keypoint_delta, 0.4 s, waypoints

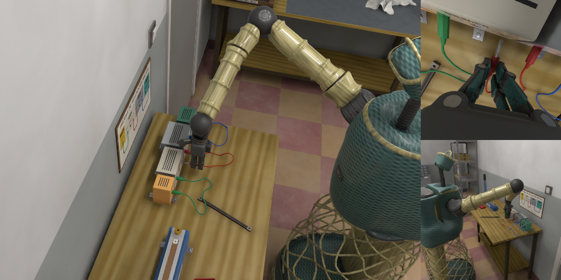R 70 1458 1262, 1 100 0, 19 0 98, 13. Camera 1518, 6 72 69, 100 -8 0

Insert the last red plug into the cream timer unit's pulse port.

R479500504503499512498499487
